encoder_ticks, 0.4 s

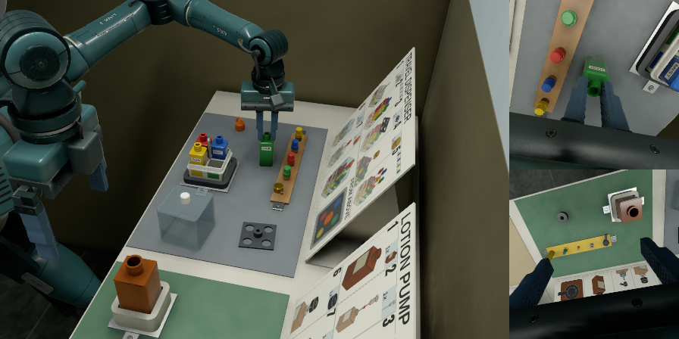R joints 155 37 -121 96 -41 99 -131, 371 -189 318, 0 0 -100, 0 100 0, 110. L joints 121 58 -124 90 -74 84 -53, 487 367 82, 0 0 -100, -98 -19 0, 17. Torso joints 261. Base. Camera 681 -582 743, -18 76 -62, 97 23 1
3810,2469,669,3145,1582,3178,558,110,3427,2703,641,3067,1208,2999,1448,17,261,0,0,2048

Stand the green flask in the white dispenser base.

3810,2470,669,3145,1582,3178,558,110,3431,2702,643,3067,1210,3004,1449,8,261,0,0,2048
